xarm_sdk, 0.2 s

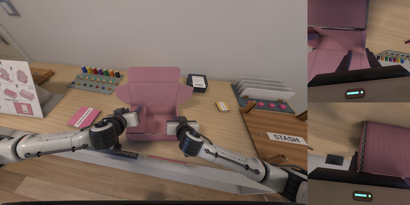R 494 -120 30, 81 -1 -59, 0 100 -1, 9. L 492 102 91, 80 -14 -58, 0 97 -24, 55. Base. Head 0 49. Camera 148 0 539, 66 0 -75, 0 -100 0
right.set_servo_cartesian([494.4, -119.7, 29.6, -179.3, 53.7, -179.6])
right.set_gripper_position(59)
left.set_servo_cartesian([491.8, 102.4, 91.1, -157.9, 51.1, -162.5])
left.set_gripper_position(364)
base.move(0.0, 0.0, 0.0)
head.move(0.0, 48.8)

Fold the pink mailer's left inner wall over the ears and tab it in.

right.set_servo_cartesian([494.8, -119.4, 28.6, -179.3, 54.0, -179.4])
right.set_gripper_position(0)
left.set_servo_cartesian([492.6, 102.1, 79.2, -175.4, 53.0, -176.3])
left.set_gripper_position(317)
head.move(-0.1, 48.7)
